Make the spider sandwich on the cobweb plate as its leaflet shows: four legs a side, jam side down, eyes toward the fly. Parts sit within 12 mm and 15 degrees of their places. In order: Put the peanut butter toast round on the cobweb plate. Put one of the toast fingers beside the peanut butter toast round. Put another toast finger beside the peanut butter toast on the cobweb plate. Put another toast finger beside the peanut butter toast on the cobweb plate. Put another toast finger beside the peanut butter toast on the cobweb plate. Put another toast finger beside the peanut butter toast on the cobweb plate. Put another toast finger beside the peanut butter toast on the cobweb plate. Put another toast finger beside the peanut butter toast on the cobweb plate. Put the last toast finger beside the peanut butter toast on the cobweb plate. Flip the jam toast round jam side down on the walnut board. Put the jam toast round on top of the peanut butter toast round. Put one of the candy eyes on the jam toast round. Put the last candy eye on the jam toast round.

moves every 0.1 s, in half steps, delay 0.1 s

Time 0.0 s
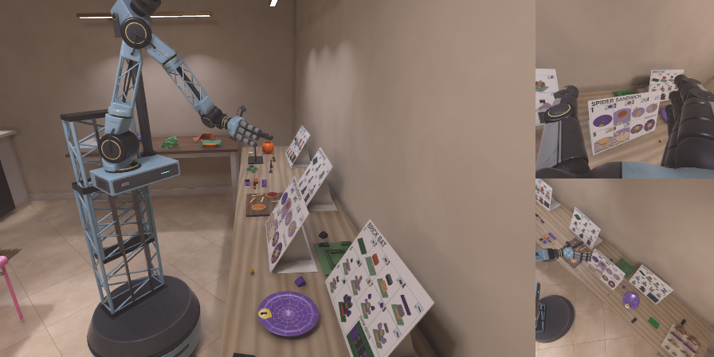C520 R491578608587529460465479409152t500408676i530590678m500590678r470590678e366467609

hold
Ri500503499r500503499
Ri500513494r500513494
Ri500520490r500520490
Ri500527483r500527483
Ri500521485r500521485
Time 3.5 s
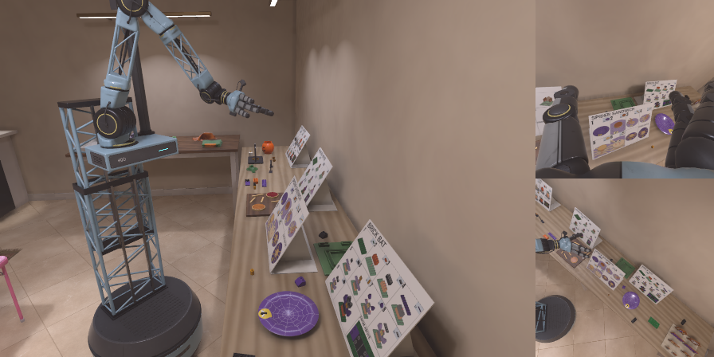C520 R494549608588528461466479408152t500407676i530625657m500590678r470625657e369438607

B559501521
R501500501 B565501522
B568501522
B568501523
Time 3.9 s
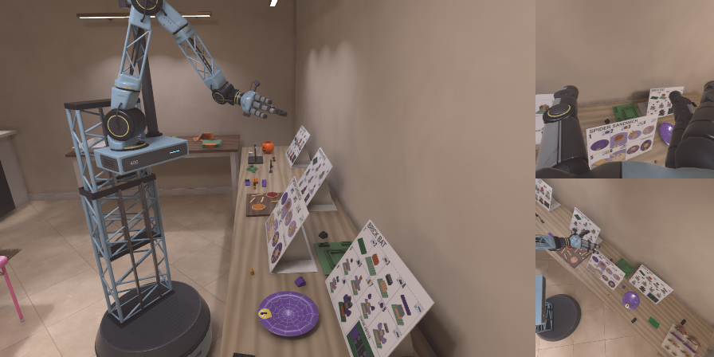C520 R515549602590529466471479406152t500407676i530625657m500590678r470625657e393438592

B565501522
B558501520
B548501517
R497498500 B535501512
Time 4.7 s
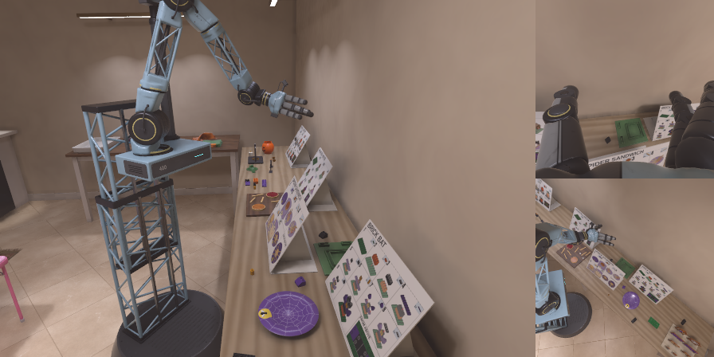C520 R542550598592529473479479405152t500407676i530625657m500590678r470625657e417438580

hold
hold
hold
hold
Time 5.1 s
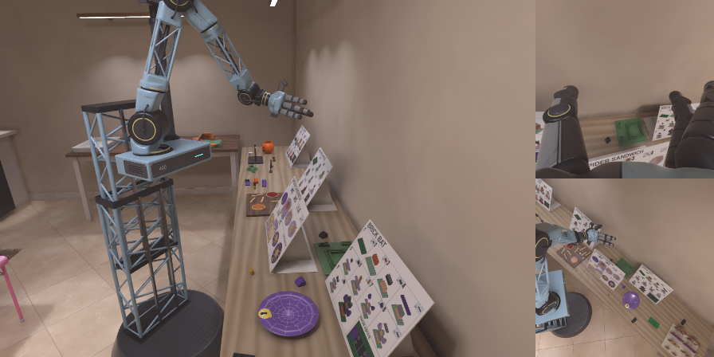C520 R541550598592529473479479405152t500407676i530625657m500590678r470625657e417438580

R501504507500498500500t500503500m500498500
R503510514499494501500t500506500m500494500
R506520528499490501500t500509500m500491500
R506530540497484503500t500510500m500490500
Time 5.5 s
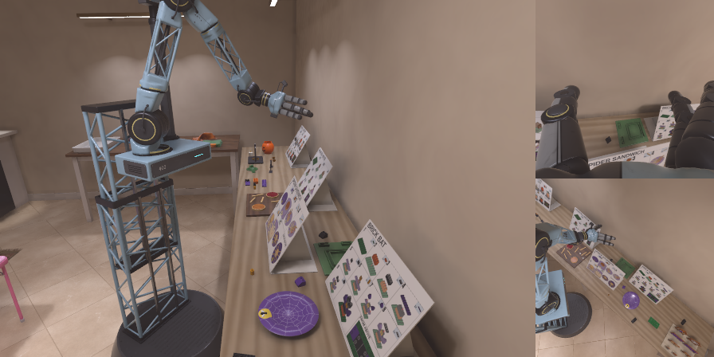C520 R541550599592529474480479404152t500411676i530625657m500587679r470625657e417438580

R508544555496478504500t500510499m500490499
R506554568494474506500t500508499m500490499
R501564579494470506500t500507500m500490500
R495572585496468507500t500506500m500490500
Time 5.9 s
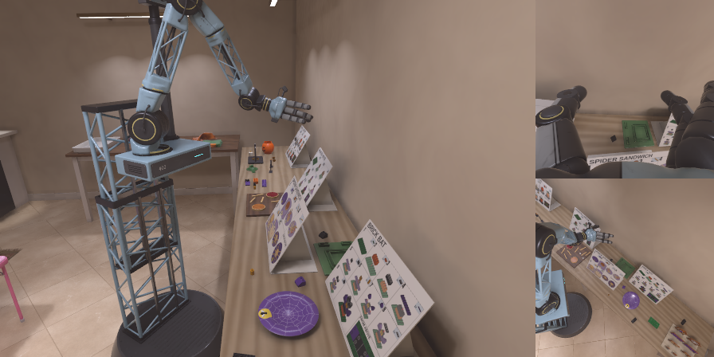C520 R543558609594531486494476403127t500423676i530625657m500573678r470625657e425441581

R488578584496466510500t500507500m500489500
R484580582497466511500t500507500m500489500
R477582578497468511500t500508499m500495500
R472586574497470511500t500508499m500496500
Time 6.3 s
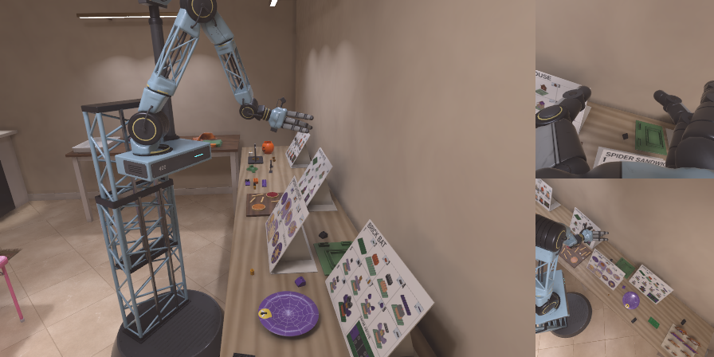C520 R541574627593536505516472405106t500430676i530625657m500560678r470625657e437447583

R467588568499472513500t500509500
R461588563497472514500t500499500i500499501m500494500r500499501
R455590557499472516500t500508501i500495505m500481499r500495505
R452592554499474516500t500501500i500500501m500501500r500500501
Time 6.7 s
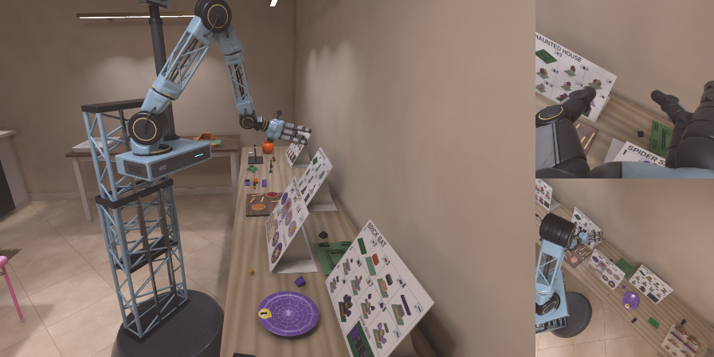C520 R533593643586545524539473412093t500437676i530624657m500554678r470624657e453458585

R450592549499476518500t500504500i500501499m500506500r500501499
R447592543499478518500t500503499m500508500
R440592536497478520500t500501500i500502498m500504500r500502498
R437594530497480520500
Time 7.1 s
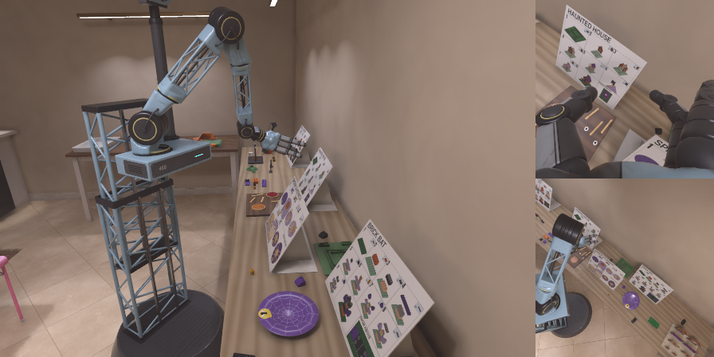C520 R524610652577554534553477419090t500441676i530622659m500554678r470622659e462465586

R434592527497480520500e548552508
R432592523499482521500e547554509
R428590516497484523500e545554508
R427588509496484521500i500503497r500503497
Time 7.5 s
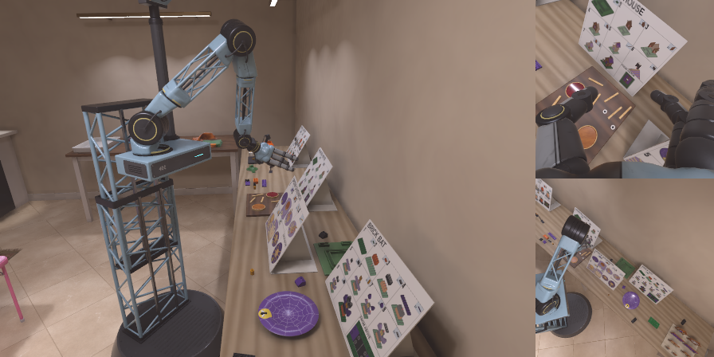C520 R511629658564564543566483427092t500441676i530622659m500556678r470622659e472476588

R425586505495484523500
R424586504495486523500
R426578498496488521500
R431570496495488520500
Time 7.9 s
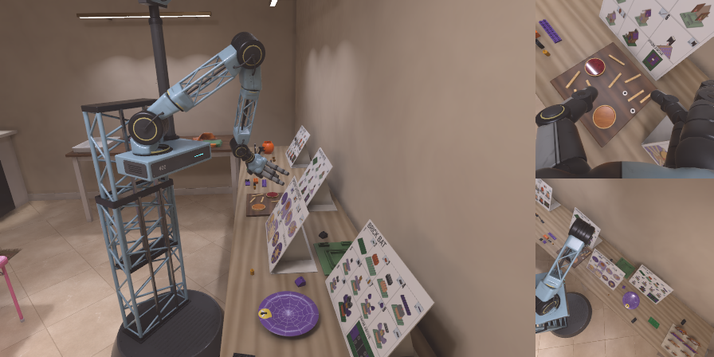C520 R494649659547575546576492435092t500441676i530622659m500556678r470622659e483491589

R442556493495490517500
R453544493497492514500
R466530495499496510500
R480518495499498507500
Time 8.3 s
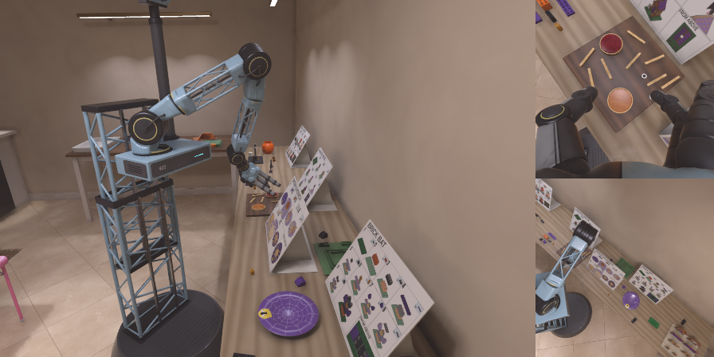C520 R483659658537580547580498440092t500441676i530622659m500556678r470622659e486497590

R489508497
R496502499
hold
hold
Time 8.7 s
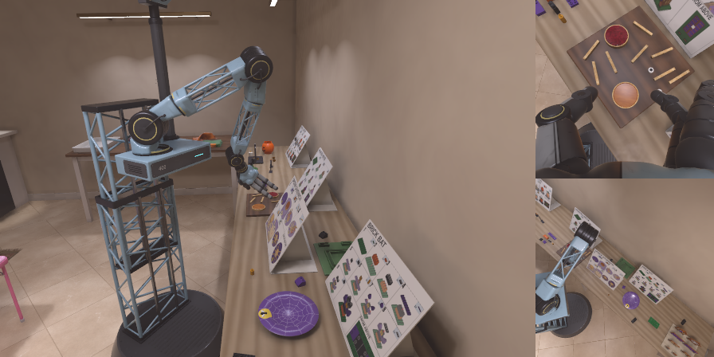C520 R480662658534582546580500441092t500441676i530622659m500556678r470622659e487500590

hold
R501510501499500501500
R504522501496500501500
R507542501494500503500
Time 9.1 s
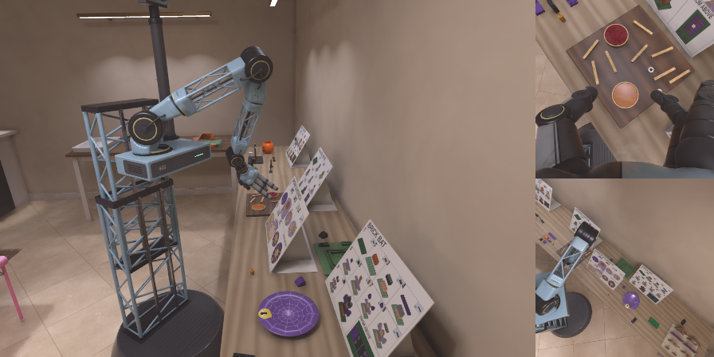C520 R481664658534583545580500441092t500441676i530622659m500556678r470622659e488501591

R509558503493500504500e516542530
R509572503493500504500e520556534
R509576503493500504500e520560534
R504568501496500504500e519558524
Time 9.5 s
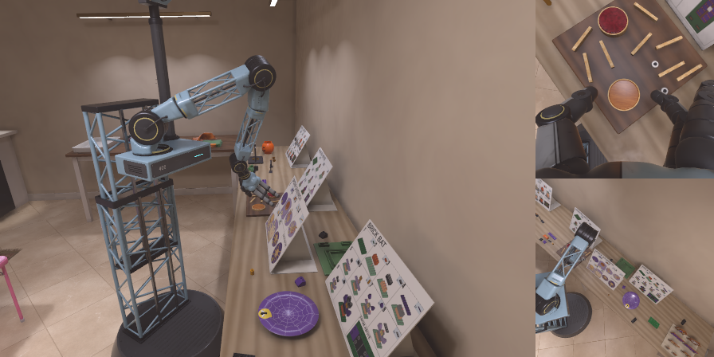C520 R482675658531585542581500441092t500441676i530622659m500556678r470622659e490508595

R503554500497500503500e516550513
R500536500e510538510
R500526500
R500514500
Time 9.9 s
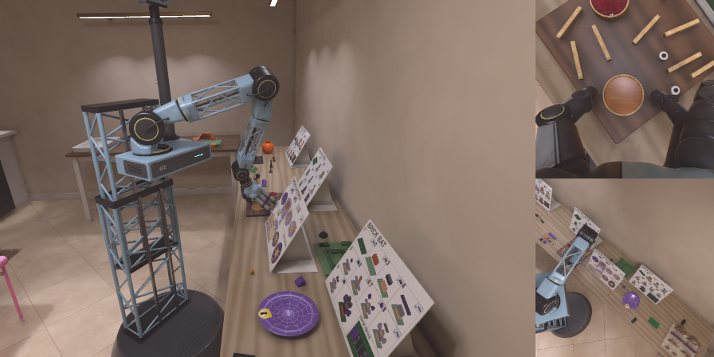C520 R483685658530586541581500441092t500441676i530622659m500556678r470622659e494519598

R500508500
R500502500
hold
hold
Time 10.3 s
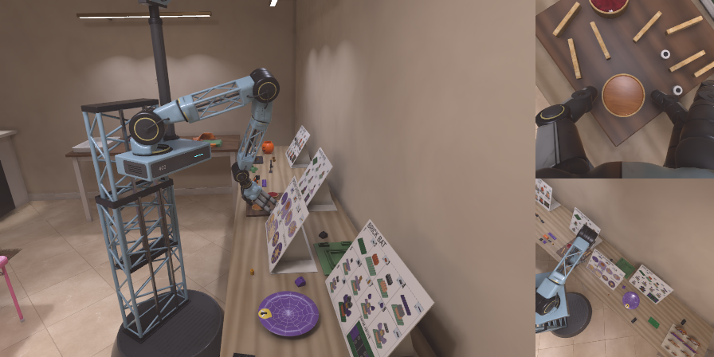C520 R483687658530586541581500441092t500441676i530622659m500556678r470622659e494521599

R500504500
R500506500
R500508500t500501500
hold
hold
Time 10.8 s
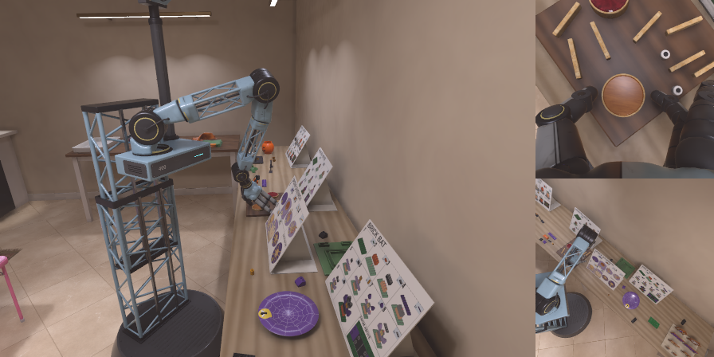C520 R483687658530586541581500441092t500441676i530622659m500556678r470622659e494521599

R500504500t500503500i500503497m500496501r500503497
R500500500t500507500m500492501
Rt500510500m500489501
Rt500511500i500503497m500488500r500503497
Rt500511500m500488500
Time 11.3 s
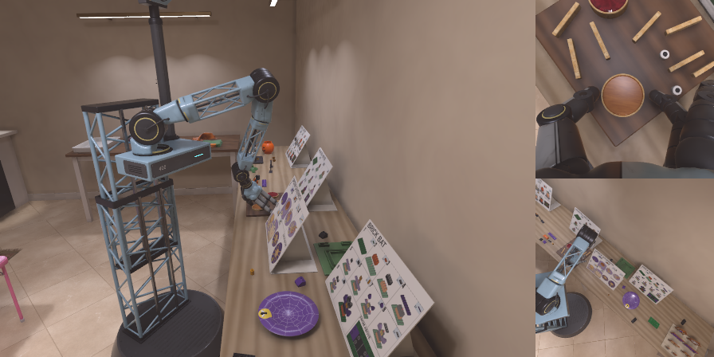C520 R483687658530586540581500441083t500446676i530622660m500552678r470622660e494521599

Rt500511500m500489500
Rt500500499m500498500
Rt500501499i500501499m500495499r500501499
Ri500499501r500499501
Rt500504500i500498502m500494499r500498502
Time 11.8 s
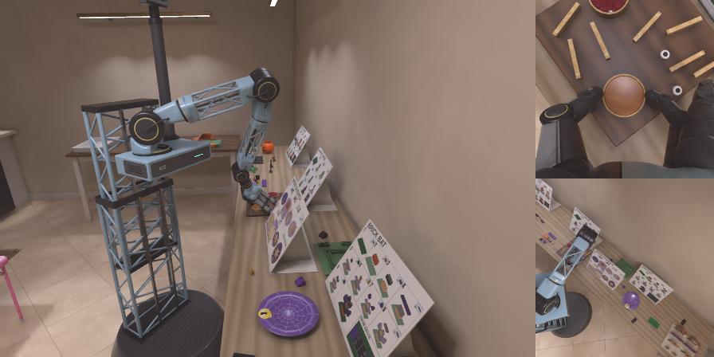C520 R483687658530586540581500441071t500451676i530619662m500545678r470619662e494521599

R497498500i500498501r500498501
R497494500
R500484500i500498501r500498501
R500474500i500494504r500494504
R500464500
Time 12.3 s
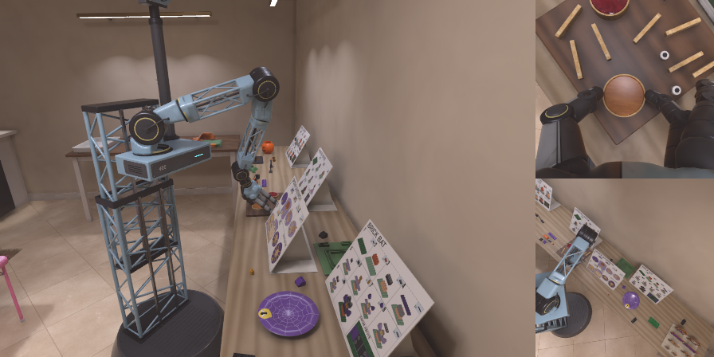C520 R483685659530586541581500441070t500451676i530616664m500545678r470616664e494519598

R499460499
R501466499
R500476500
R500488500
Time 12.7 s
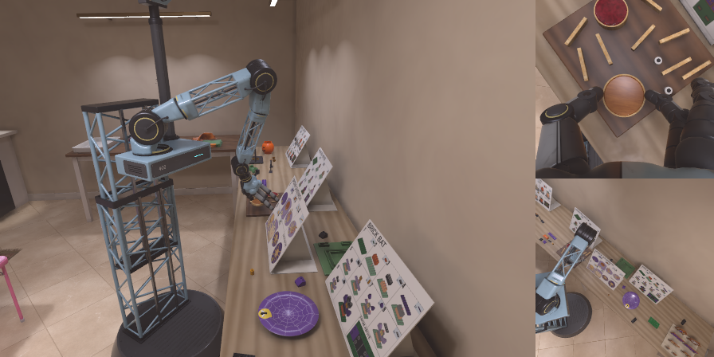C520 R483678658530586541581500441070t500451676i530611667m500545678r470611667e491511597

hold
hold
hold
R500494500
R500484497
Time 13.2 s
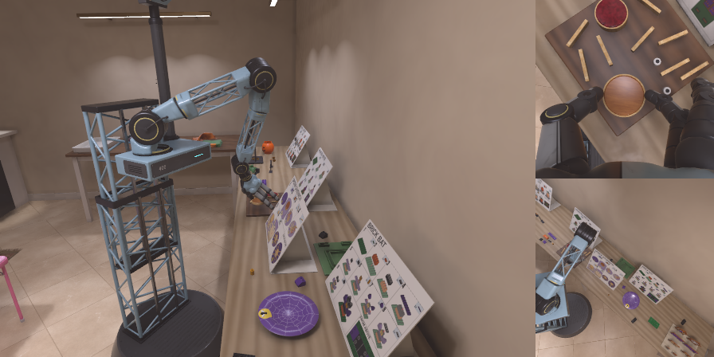C520 R483677658530586541581500441070t500451676i530611667m500545678r470611667e491510597

R501468490
R504452484501500499500
R507434479
R507418473501502499500
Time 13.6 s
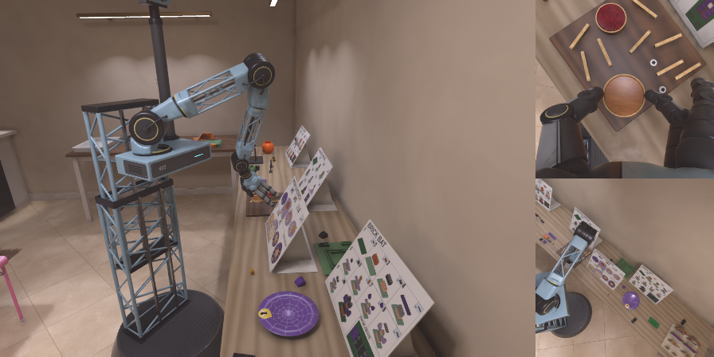C520 R483671657530586541581500441070t500451676i530611667m500545678r470611667e489504594

R510404467501502499500e446398455
R510394462501502499500e434390447
R511388460503502500500e424388440
R512386459503502500500
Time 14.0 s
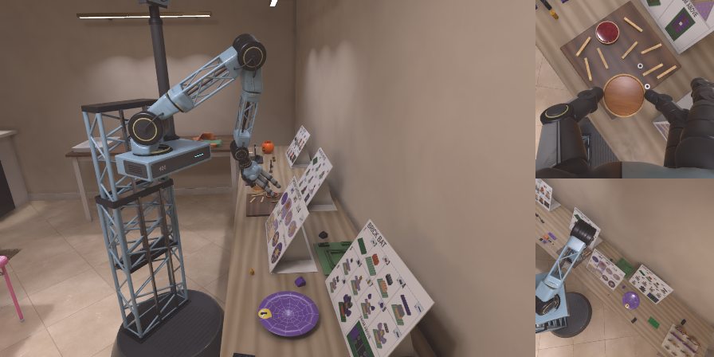C520 R485653651532585541580499440070t500451676i530611667m500545678r470611667e479485586

R512388459504502499500
R512392456
R512400456
R512410456501502499500e402426446
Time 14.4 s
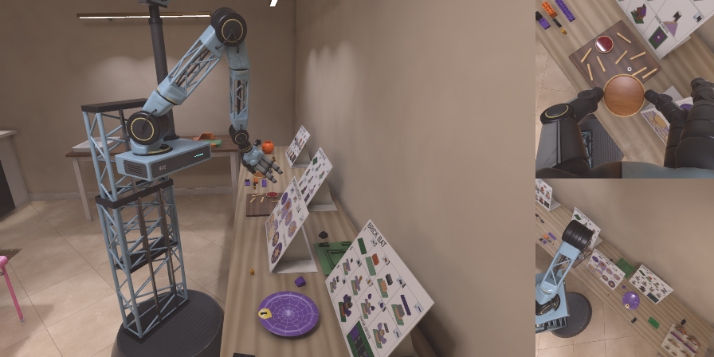C520 R487631642533584542579500438070t500451676i530611667m500545678r470611667e461464572

R512422459e412442450
R511434460501502499500e426456450
R511444463e437468447
R511448463503502500500e442474448
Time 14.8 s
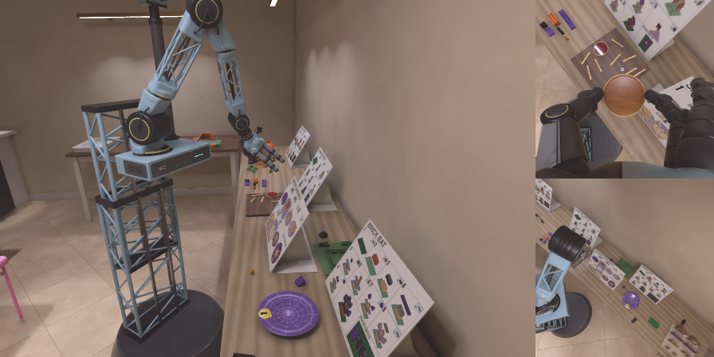C520 R490614634535584542578499437070t500451676i530611667m500545678r470611667e443451562

R511452466e446480450
R510456467501502499500e450484451
R510460467501502499500e454488452
R510462467
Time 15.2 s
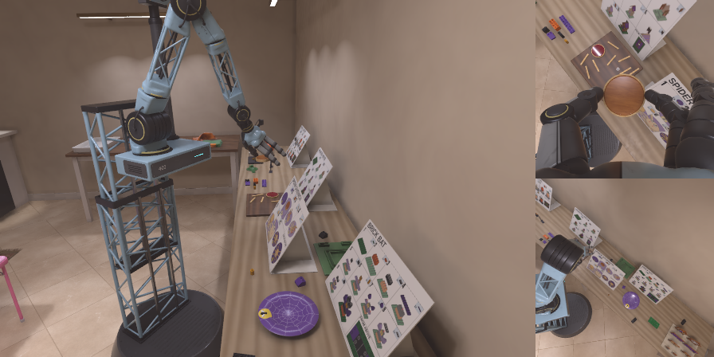C520 R492604627536583542577500436070t500451676i530611667m500545678r470611667e431446553

R508462466501502499500
R510464465
R510464465503502500500
R510464465503502500500
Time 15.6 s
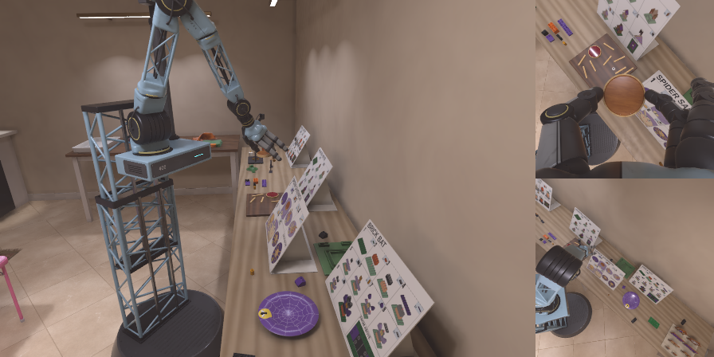C520 R494596619537583542576499435070t500451676i530611667m500545678r470611667e420444541

R510464462503504500500
R508466460501504499500
R511466457501504499500
R512466453501504499500
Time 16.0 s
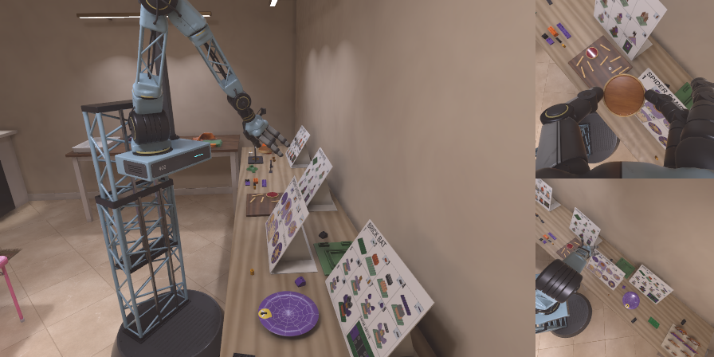C520 R495589613538582542574500433070t500451676i530611667m500545678r470611667e413444534

R512464450
R512464445501504499500e449502464
R514464435501506499500e443502469
R515462428503508500500
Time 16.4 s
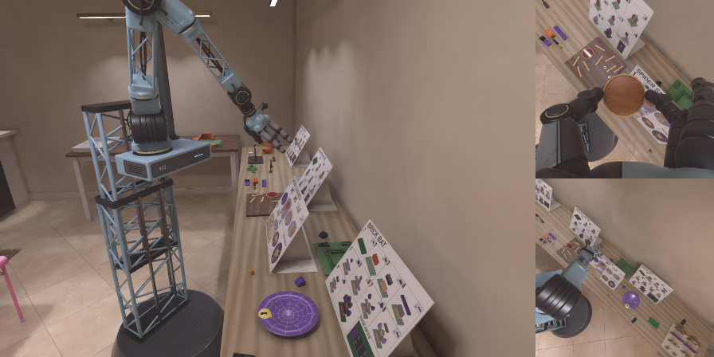C520 R498582603540582542573499431070t500451676i530611667m500545678r470611667e403445526

R518464414503508500500
R520466399501510499500
R520474391501512499500
R522482389501512499500
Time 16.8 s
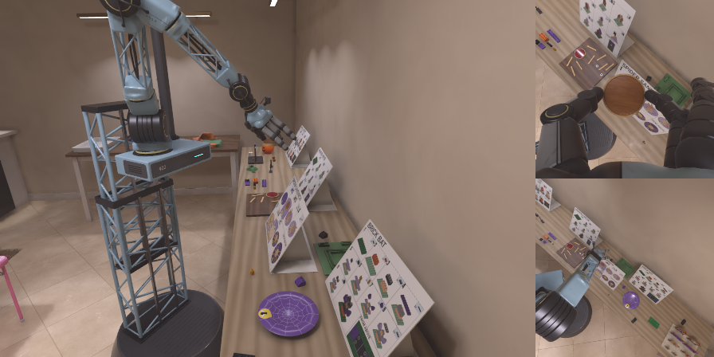C520 R502575586543581540568500427070t500451676i530611667m500545678r470611667e391447518

R519496387501514499500
R519508384500514500500
R514520385500516500500
R515526388499516499500
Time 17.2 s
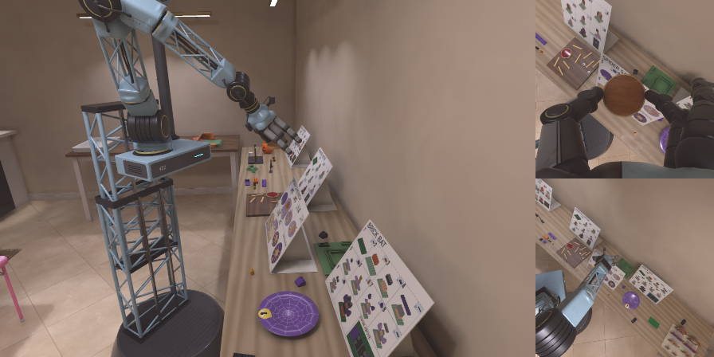C520 R506574560547580537561501421070t500451676i530611667m500545678r470611667e383452506

R513536390499518499500
R512542391499518499500
R508552395499520501500
R506556397499520501500
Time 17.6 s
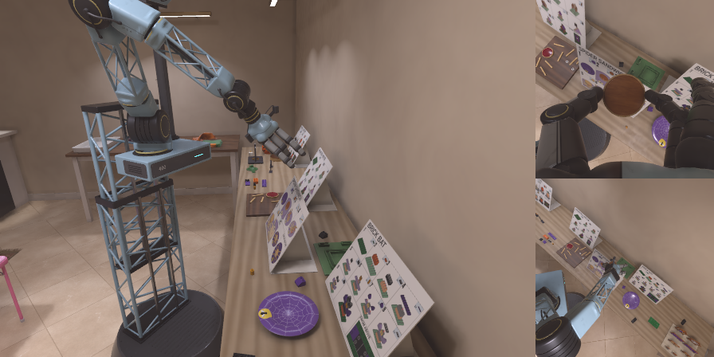C520 R509580541551580532552500415070t500451676i530611667m500545678r470611667e382456501

R506562400497520500500
R505566404497520500500
R503570405499522501500
R503574408497522503500
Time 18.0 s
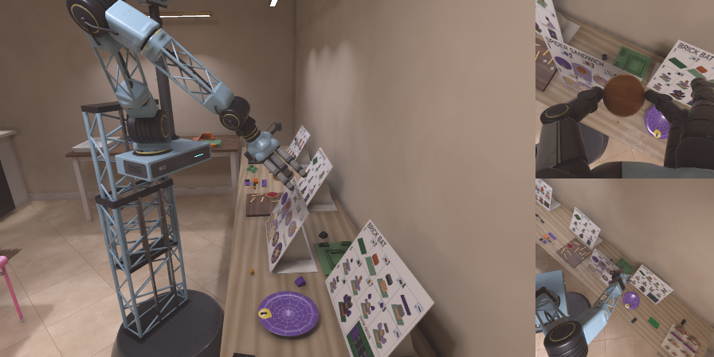C520 R510592520555580525541501409070t500451676i530611667m500545678r470611667e385462494

R502578409497522503500
R503580414496522501500
R502582415496524501500
R501582417497524503500
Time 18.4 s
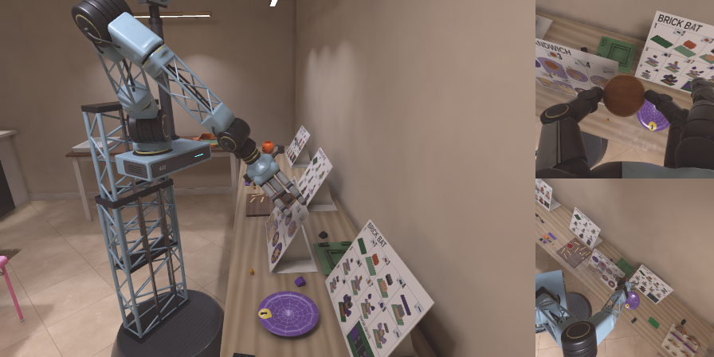C520 R511610499557581516525501403070t500451676i530611667m500545678r470611667e393471485

R501584419497524503500
R501588422497524503500
R501592425497524506500
R501592428497522506500
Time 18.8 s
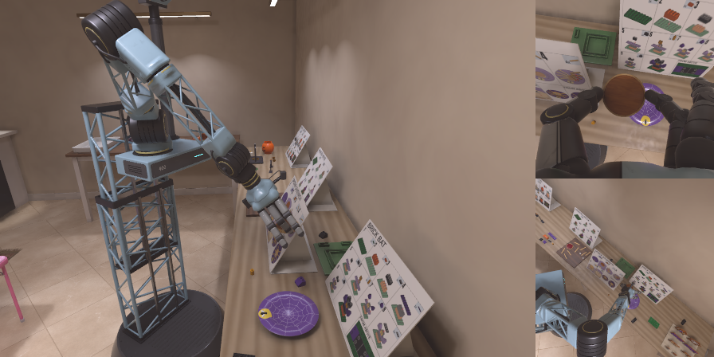C520 R511625485557582507512501401070t500451676i530611667m500545678r470611667e399478480

R501594431497522506500
R499596432497522506500
R501598436497522506500
R502598441500522506500
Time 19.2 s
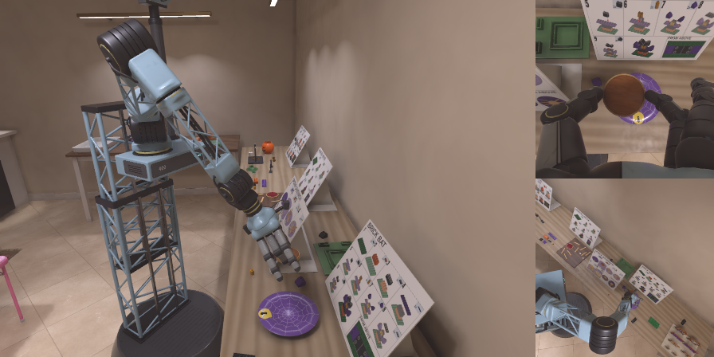C520 R511644470555584499497501400070t500451676i530611667m500545678r470611667e410490475

R501592448500520506500e561560487
R501582456499516504500
R503566469497512503500
R501552476497510503500
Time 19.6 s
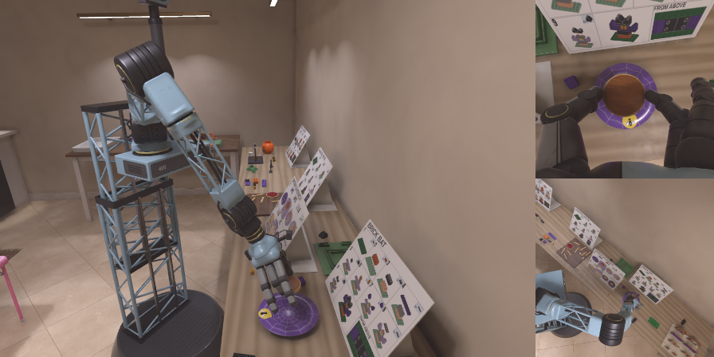C520 R511665458551586492483501401070t500452676i530611667m500545678r470611667e421505470

R500534486
R500522494
R501510499
hold
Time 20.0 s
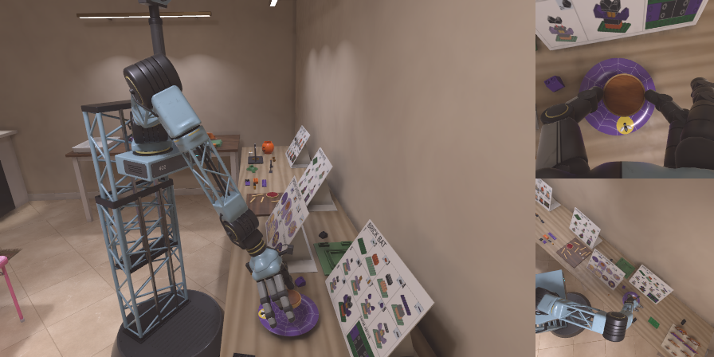C520 R511671455550586490480500402070t500452676i530611667m500545678r470611667e424509469

hold
hold
hold
R500506503
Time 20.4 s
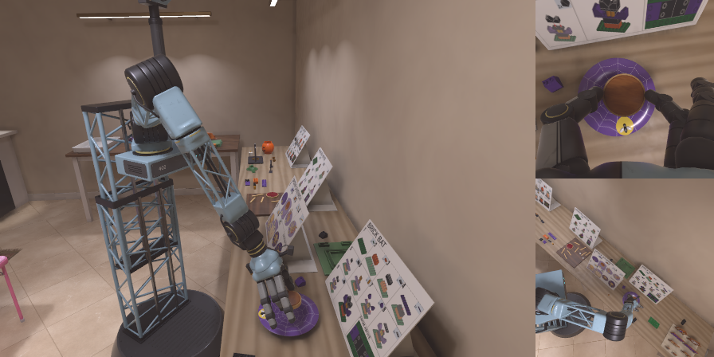C520 R511672455550586490480500402070t500452676i530611667m500545678r470611667e424509469

R500514506
R499528510
R499538513
R499548516
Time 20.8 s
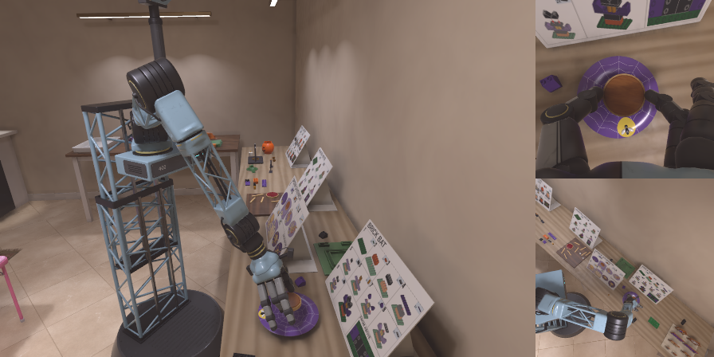C520 R511675456550586490480500402070t500452676i530611667m500545678r470611667e425511469

R500548514
R497544511
R499534507
R499526504
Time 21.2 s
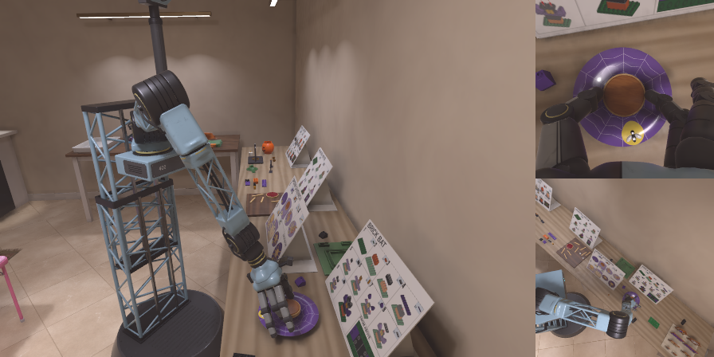C520 R510685459550586490480500402070t500452676i530611667m500545678r470611667e428519467

R501518501
R500512500
R500508500
hold
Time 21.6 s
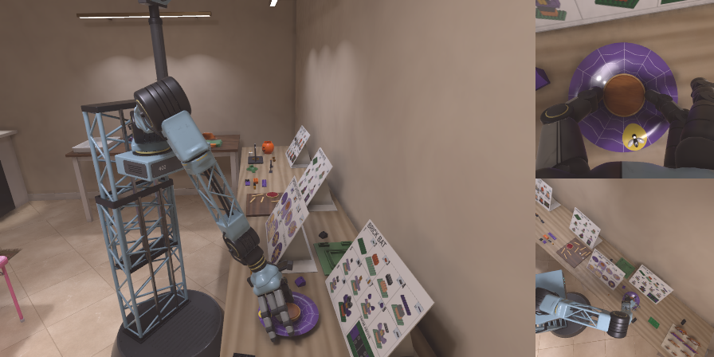C520 R510688459550586490480500402070t500452676i530611667m500545678r470611667e429523466

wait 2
Rt500502500m500498500
Rt500499500m500499500
Rm500501500
Rt500499500
Rt500499500m500501500
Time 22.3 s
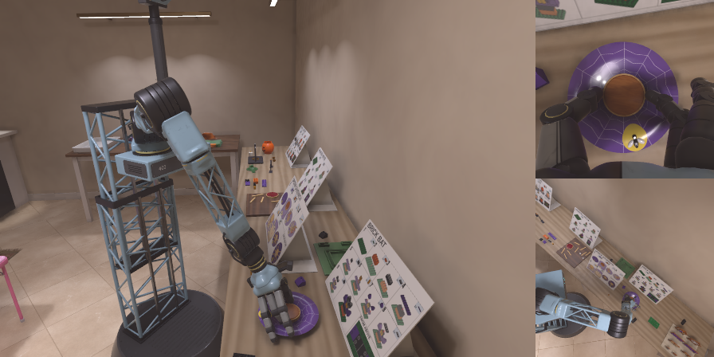C520 R511688459550586490480500402072t500451676i530611667m500546678r470611667e429523466

Rt500498500m500502500
Rt500495500m500504500
hold
Rt500494500
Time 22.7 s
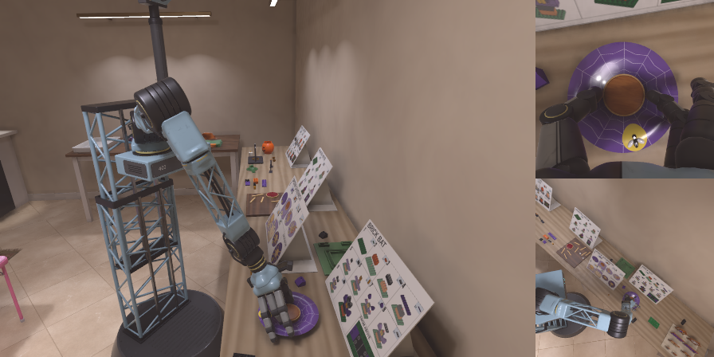C520 R511688459550586490480500402076t500449676i530611667m500549678r470611667e429523466

hold
R500498503t500494500
R500494503t500494500
R500484500t500494500
R500470500
